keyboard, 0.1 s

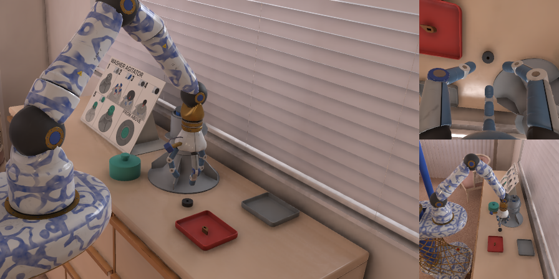R -16 641 1231, 0 100 0, -32 0 95, 54, tips 0 -35 146, 30 18 146, -31 18 147. Base. Camera 741, 3 39 92, 100 -7 0

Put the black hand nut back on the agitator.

> d1 f15 q6
